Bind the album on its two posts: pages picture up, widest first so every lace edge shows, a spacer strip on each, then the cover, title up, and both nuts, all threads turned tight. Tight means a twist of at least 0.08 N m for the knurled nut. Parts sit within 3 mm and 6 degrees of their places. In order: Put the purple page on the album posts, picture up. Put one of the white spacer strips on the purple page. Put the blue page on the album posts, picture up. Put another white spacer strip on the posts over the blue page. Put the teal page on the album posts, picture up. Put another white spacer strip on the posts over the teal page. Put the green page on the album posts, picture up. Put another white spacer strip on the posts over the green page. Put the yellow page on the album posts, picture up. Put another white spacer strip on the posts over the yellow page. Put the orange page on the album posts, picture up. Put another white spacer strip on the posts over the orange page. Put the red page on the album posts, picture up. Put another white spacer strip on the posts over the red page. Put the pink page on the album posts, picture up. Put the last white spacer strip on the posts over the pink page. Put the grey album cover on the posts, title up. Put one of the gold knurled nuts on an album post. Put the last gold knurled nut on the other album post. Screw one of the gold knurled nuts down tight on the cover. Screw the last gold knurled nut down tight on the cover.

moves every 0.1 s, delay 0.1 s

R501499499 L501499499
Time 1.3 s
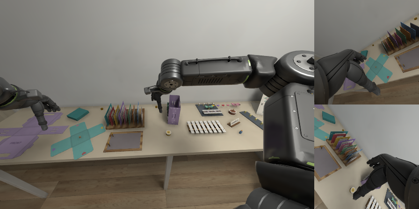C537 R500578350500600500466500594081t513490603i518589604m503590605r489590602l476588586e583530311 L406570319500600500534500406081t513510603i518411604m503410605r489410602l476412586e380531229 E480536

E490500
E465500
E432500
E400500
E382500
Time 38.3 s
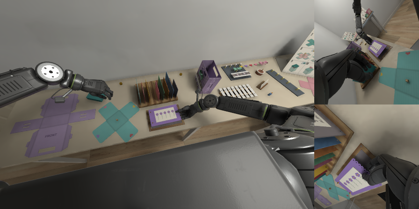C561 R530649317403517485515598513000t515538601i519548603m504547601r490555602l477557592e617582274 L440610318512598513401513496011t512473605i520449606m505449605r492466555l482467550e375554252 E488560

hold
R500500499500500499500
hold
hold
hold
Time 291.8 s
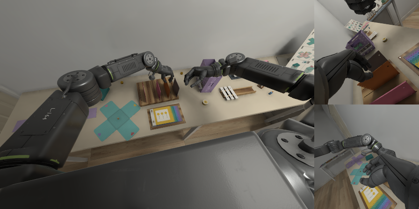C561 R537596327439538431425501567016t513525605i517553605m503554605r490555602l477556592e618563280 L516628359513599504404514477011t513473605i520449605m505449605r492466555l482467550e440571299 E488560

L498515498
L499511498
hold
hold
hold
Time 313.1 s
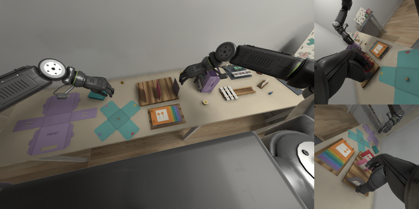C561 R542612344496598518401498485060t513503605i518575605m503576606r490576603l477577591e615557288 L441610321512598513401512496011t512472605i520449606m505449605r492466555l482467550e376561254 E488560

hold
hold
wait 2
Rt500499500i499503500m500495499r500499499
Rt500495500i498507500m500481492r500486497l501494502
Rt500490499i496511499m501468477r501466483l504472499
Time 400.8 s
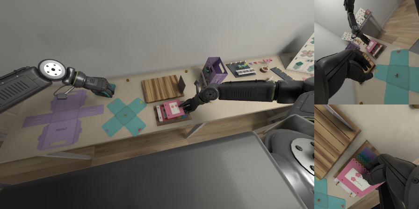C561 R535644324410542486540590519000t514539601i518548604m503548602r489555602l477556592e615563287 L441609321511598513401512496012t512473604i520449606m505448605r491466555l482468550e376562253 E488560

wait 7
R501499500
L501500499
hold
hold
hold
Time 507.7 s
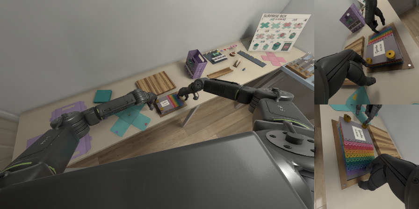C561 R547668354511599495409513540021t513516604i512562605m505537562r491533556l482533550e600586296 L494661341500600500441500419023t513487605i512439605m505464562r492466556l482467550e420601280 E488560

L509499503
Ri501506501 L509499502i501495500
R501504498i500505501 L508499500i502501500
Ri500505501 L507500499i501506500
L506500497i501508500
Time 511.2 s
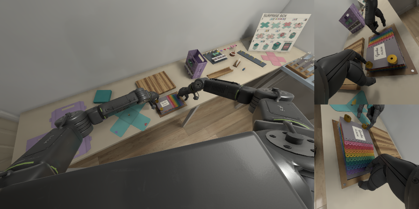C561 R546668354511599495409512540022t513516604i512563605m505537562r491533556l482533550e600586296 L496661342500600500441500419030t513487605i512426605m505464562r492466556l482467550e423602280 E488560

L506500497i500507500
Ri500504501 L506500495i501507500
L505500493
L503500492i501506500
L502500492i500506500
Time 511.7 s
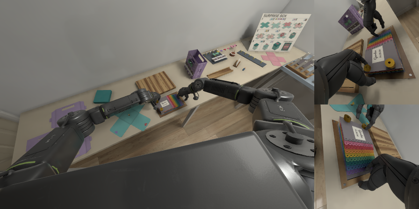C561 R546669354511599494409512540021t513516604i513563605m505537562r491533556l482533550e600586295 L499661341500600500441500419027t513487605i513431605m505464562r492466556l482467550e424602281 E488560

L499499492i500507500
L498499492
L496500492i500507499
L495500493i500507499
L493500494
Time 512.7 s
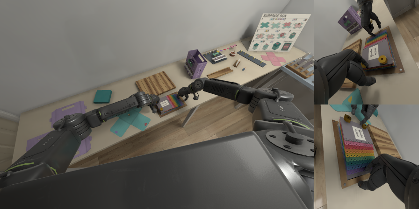C561 R546669354511599494409512540022t513516604i512563605m505537562r491533556l482533550e600586296 L497661336500600500441500419024t513487605i513439605m505464562r492466556l482467550e420603278 E488560

L492500503i499498500
L493500504i499497500
L494499505i499496501
R501505498 L496499506i499495501
L497500507i499494501
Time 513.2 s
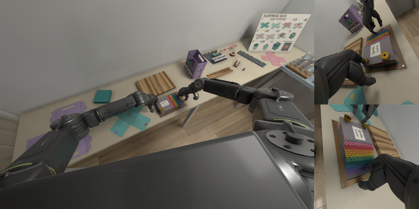C561 R546669354511599495409512540021t513516604i513562606m505537562r491533556l482533550e600586296 L494661338500600500441500419023t513487605i513439605m505464562r492466556l482467550e419602278 E488560

L499500507i499493500
Ri500504500 L501500508i499492500
R500505498 L503500508i499491500
L505499507i499490500
L507499505i499488500
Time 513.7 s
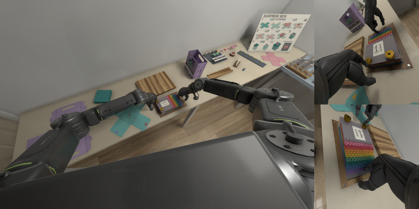C561 R547669354511599495409513540021t513516604i513562605m505537562r491533556l482533550e600587296 L493661341500600500441500419023t513487605i512440605m505464562r492466556l482467550e420602279 E488560

R501504498 L508499504i500489500
L509500503i501491500
L509500501
L508500499i501500501
Ri500504501 L507500498i501506501
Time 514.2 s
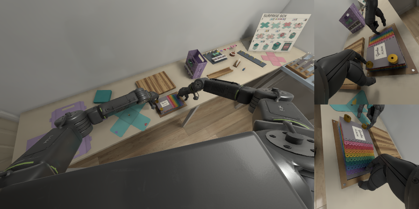C561 R546669354511599494409513540021t513516604i513563605m505537562r491533556l482533550e600586295 L496661342500600500441500419029t513487605i512427605m505464562r492466556l482467550e423602280 E488560

L506499497i500507500
L506499496i500506500
L504499494i500506500
L503500493
L502500492i501506499
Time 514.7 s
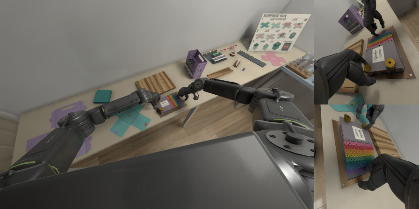C561 R546669354511599494409512540021t513516604i513563605m505537562r491533556l482533550e600586295 L499661341500600500441500419027t513487605i512431606m505464562r492466556l482467550e424602280 E488560

L501500492
L499500492i501507499
L497500492i500507499
L496500492
L497500494
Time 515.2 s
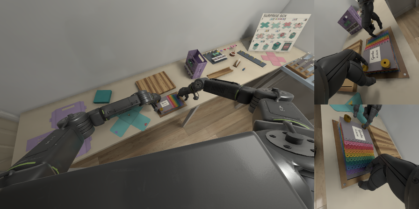C561 R546669354511599494409512540022t513516604i513563605m505537562r491533556l482533550e600586295 L499661339500600500441500419026t513487605i513434605m505464562r492466556l482467550e423603279 E488560

Ri500503500 Li500502500
Li500499501
hold
Ri500503501 Li499498501
Li499498500
Li499497500
hold
L499500501i499497500
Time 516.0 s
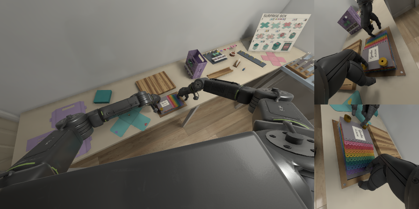C561 R546669354511599494409512540021t513516604i513563605m505537562r491533556l482533550e600587296 L499661337500600500441500419025t513487605i513436605m505464562r492466556l482467550e422604279 E488560

Li499497500
Li499496500
hold
Li499495500
hold
Li499495500
Ri500502501 Li499495500
Li499494500
hold
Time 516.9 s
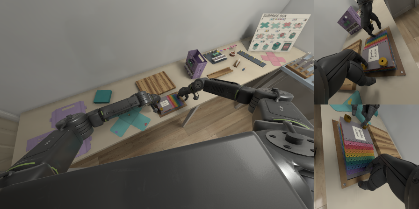C561 R546669354511599494409512540021t513516604i513563605m505537562r491533556l482533550e600587296 L499661337500600500441500419025t513487605i513436605m505464562r492466556l482467550e422604279 E488560

hold
L500500500
Ri500503500 Li499498500
L499500500
L497500499i499499500
L494500498e495497501
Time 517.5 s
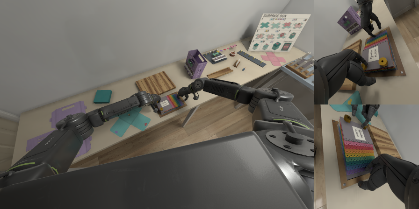C561 R546669354511599494409512540021t513516604i513563605m505537562r491533556l482533550e600587296 L499661337500600500441500419027t513487605i513432605m505464562r492466556l482467550e423604279 E488560

L493500497i499500500
L491500498
L491500500i498504500
L490500501i498505500
L489500503i498507500
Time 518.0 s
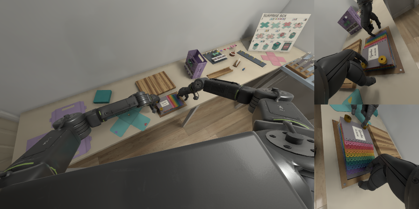C561 R546669354511599494409512540022t513516604i512563605m505537562r491533556l482533550e599586296 L497661337501600500441500420028t513487605i514429606m505464562r492466556l482467550e420603279 E488560

Ri500501500 L489501505i497507499
L490501507
L493501508i497499499
L496500507i497497500
Ri500502501 L499500507i498495500
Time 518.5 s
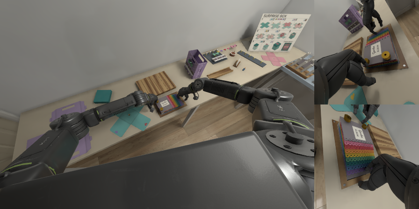C561 R547669354511599494409513540021t513516604i512562605m505537562r491533556l482533550e600587296 L494661338500600500441500419023t513487605i513440605m505464562r492466556l482467550e419602278 E488560

L502499506i498494501
L503499507i499494501
R501505498i500502501 L504499507i500494501
L506499506
L508499505
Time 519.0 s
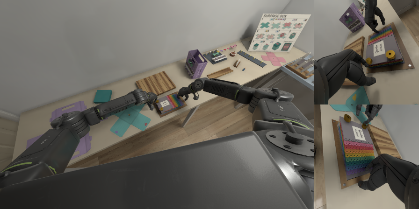C561 R547669354512599495409513540021t513516604i513562605m506536562r492533556l481533550e600586296 L494662341500600500441500419022t513487605i513441604m506465561r492466556l482467550e420601280 E488560

L510499504
Ri500503501 L512499503
L500500499500500500500
hold
R501505497i500504501
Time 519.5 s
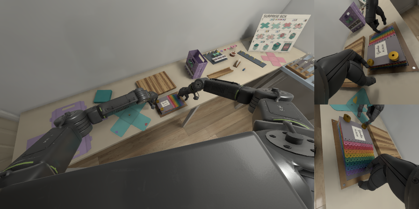C561 R547669354512599495409513540020t513516604i513561605m506536562r492533556l481533550e601587296 L495662343500600500442500419019t513487605i514445604m506465560r492466556l482467550e423601281 E488560

Ri500504501
hold
hold
Ri499504501
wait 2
R501504498
Ri499505501
L503496499t500497499i500501500
L503489501500499500500t500492499i500506499m500500499r500500499l501500499
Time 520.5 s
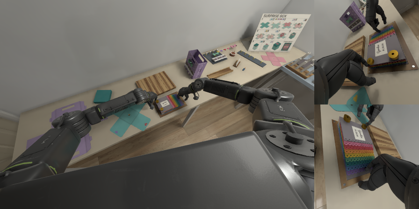C561 R547668354511599495409513540021t513516604i513562606m506536562r492533556l481533550e600586296 L493662342500600500442499419024t513487605i513438605m505464562r492466556l482467550e421601280 E488560

Ri499505500 L505485503500495500500t500498500i500501500m500499500l501500500
L508487504500489500500t500494499i500506499l501500499
L509494503500485500500t499501500i499498500l501500500
L509500503500483500500m500500501
R500504498 L508506502500485500500
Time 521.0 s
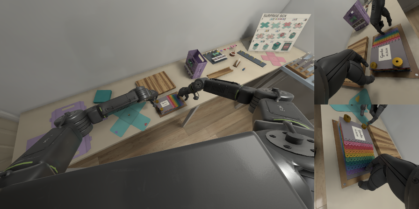C561 R547669354511599494409513540021t513516604i513563605m505537562r492533556l482533550e600586296 L495658343499600499450499413017t513481604i513441605m506463562r492466555l482468550e423602281 E488560

L505512501501490500500r500500501
L503514500
L500510500500498500500
L500505499500499500500
hold
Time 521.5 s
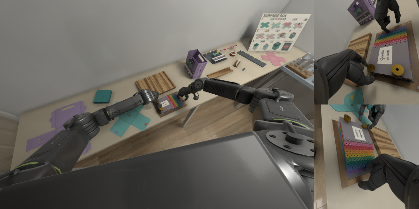C561 R546669354511599494409513540021t513516604i512563605m505537562r491533556l482533550e600586296 L498662344499600500462499407020t512483604i512438605m506463562r492466556l482468550e428605279 E488560

L500500499
hold
hold
L503499501
L507499503
L508498503
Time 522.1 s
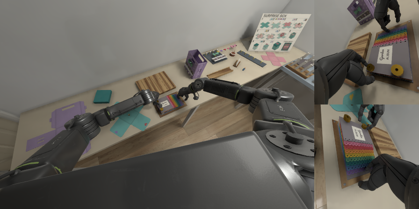C561 R546669354511599494409513540021t513516604i513563605m506537562r492533556l482533550e600586296 L498662344499600500463499407020t512483604i513438605m506464562r492466556l482468550e428605279 E488560

Ri500504501
hold
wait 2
Lt500498500i500501500
Lt500496500i500504500
Lt500496500
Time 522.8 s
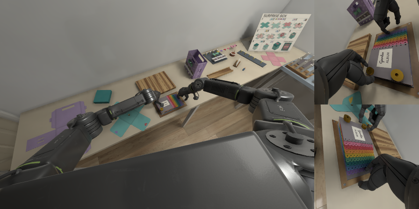C561 R546669354511599494409513540021t513516604i512562605m505537562r491533556l482533550e600586296 L500662345499600500463499407019t512482604i512438605m506464562r492466556l483467550e431605280 E488560

Lt500496500i500504500
Lt500497500i500504500
Lt500497500
Lt500497500i500504500
Ri500504500 Lt500497500
Lt500496500i499504500
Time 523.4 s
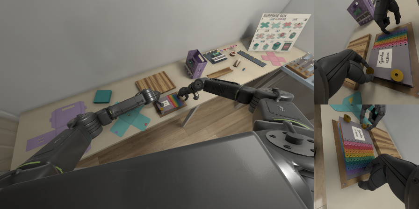C561 R546669354511599494409513540021t513516604i513563605m506537562r492533556l482533550e600586296 L500662345499600500463499407010t512477604i513444605m506464562r492466556l482468550e430605280 E488560

hold
Lt500495500i500505500
Li500506500
Lt501494500
R500504498 Lt501493499i500509499
Ri499504500 Lt501492499i500511499
Ri499504501 Lt501491499
Li500513498
Lt501490499i501515498
L499502500t502491498i501513497r500500499
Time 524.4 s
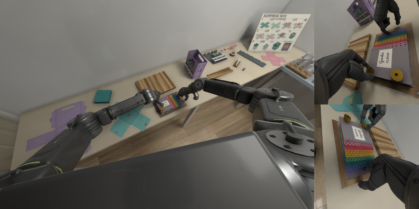C561 R546669354511599494409513540021t513516604i513563605m506537562r492533556l482533550e600586296 L500661345500600500463500407009t511476606i513444608m506465561r492466556l482468550e430605280 E488560

Lt503483495i502521494m499499500r500500498l500499499
Lt505475492i504527491m500500497r500500497l501500498
Lt505472491i504529489
Ri499503500 L498502499500500500500r500500497l501500498
L497503500500506500500m500500497l501500498
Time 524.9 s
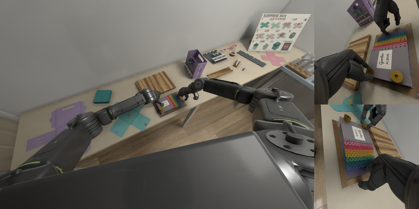C561 R546669354511599494409512540022t513516604i513563605m506537562r492533556l481533550e600587296 L500661345500600500463500407008t508476606i513447608m506464560r492467554l482467548e430605281 E488560

L498503500500514500500r500500497
Ri499503501 L498503499499521500500m500500497l500499498e491487508
L498503499499524500500m500500497r499500498
L498503499499524500500r499500498l500499498
L498503499500524500500m500500497r500500498
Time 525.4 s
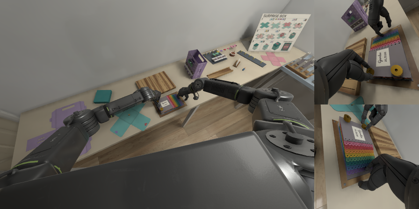C561 R546669354511599494409513540021t513516604i513563605m506536562r492533556l481533550e600587296 L500661345500600500446500416007t510475606i514448608m506464556r492467551l481466545e428602283 E488560

L498503499500525500500t503473490r500499498l501499498
L499504499500525500500m500500498
L500500500500500500500t501473490m499500498
Lr499499499
Ll500500499
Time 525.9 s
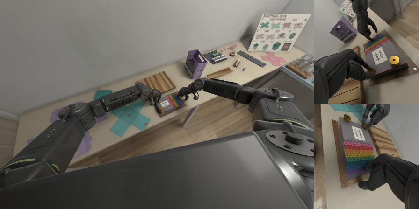C561 R547669354511599495409513540021t513516604i513563606m506536562r492533556l481533550e600587296 L500660346500600499424499435006t516474606i513448607m506462555r492466548l481465543e427596286 E488560

Ri499503500 Lm500500498
Lr500499499
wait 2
Lr499499500
hold
Lr499499500
hold
L500500500500500500500
Lr500499500
hold
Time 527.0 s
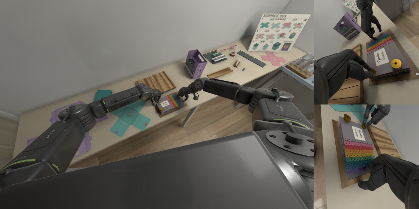C561 R546669354511599494409513540021t513516604i513563605m506537562r492533556l481533550e600587296 L501660346500600499430500428000t513471605i514454606m506462554r492465547l480465543e427597285 E488560

Lr500499500
Ri499503501 L500500499500500500500
hold
Lt504487495i502512494
Lt505489495l501500500
Lt506490495i503509495
